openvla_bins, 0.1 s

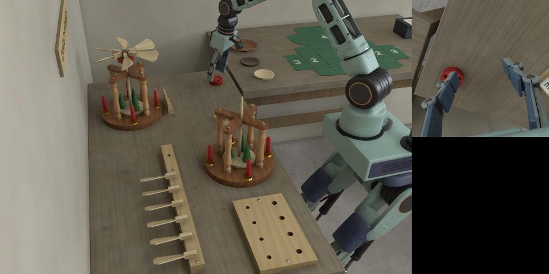R 43 -260 1756, -17 74 65, -53 49 -70, 80. Base. Camera 900, -1 -82 -58

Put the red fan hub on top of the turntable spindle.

130 125 147 128 128 128 149 128 128 128
